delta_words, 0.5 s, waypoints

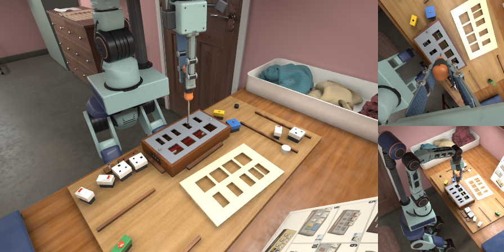R -8 241 523, 1 100 0, 41 0 -91, 30. Base. Camera 1278, -1 61 79, 100 1 0

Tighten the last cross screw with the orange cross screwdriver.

R right 44 up 1 away 40 ccw 45 close 9 B500500500
